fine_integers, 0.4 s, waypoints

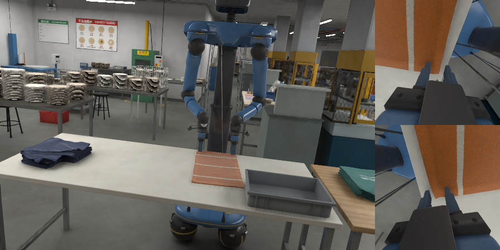R 268 -108 27, 0 0 -100, 100 6 0, 36. L 246 113 26, 0 0 -100, -100 -7 0, 36. Base. Camera 2190 28 687, -96 -12 -25, -14 99 8
26818,-10809,2734,21468,22888,-33,3595,24643,11313,2615,22903,-21457,5,3570,0,0,0

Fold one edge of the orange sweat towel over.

26782,-10840,1895,21471,22888,-36,3595,24646,11321,2180,22902,-21457,6,3570,1,16,2
